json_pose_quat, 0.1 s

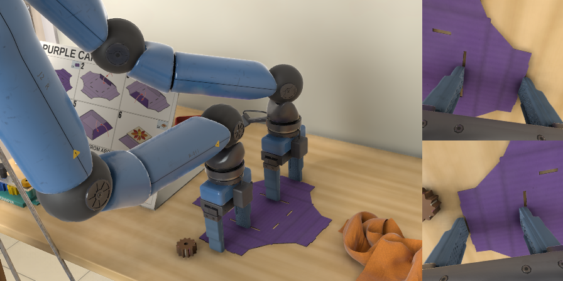R 424 12 12, 1 1 -100, 83 56 2, 73. L 584 119 13, -1 -1 -100, 83 56 -1, 77. Base. Camera 131 -884 710, 25 84 -47, 94 -32 -7
{"right": {"position": [0.424, 0.012, 0.012], "rotation": [0.004, 0.470, 0.882, 0.008], "gripper": 0.073}, "left": {"position": [0.584, 0.119, 0.013], "rotation": [0.002, -0.470, -0.883, 0.007], "gripper": 0.077}, "base": [0.000, 0.000, 0.000]}

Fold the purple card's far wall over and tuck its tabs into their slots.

{"right": {"position": [0.425, 0.013, 0.006], "rotation": [0.001, 0.470, 0.883, 0.005], "gripper": 0.075}, "left": {"position": [0.579, 0.116, 0.017], "rotation": [0.007, -0.470, -0.883, 0.014], "gripper": 0.075}}
